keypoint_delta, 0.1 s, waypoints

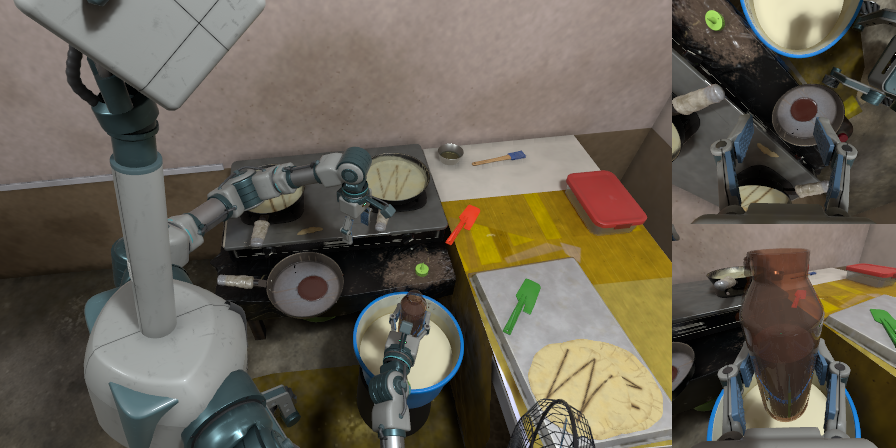R 138 949 552, 36 16 92, 93 0 -36, 59. L 6 841 742, 0 100 0, -61 0 -80, 68. Base. Camera 1133, -4 74 67, 100 6 0

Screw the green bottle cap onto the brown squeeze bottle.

R502501500507499498490497505 L501501500500500501501499501 B523503479
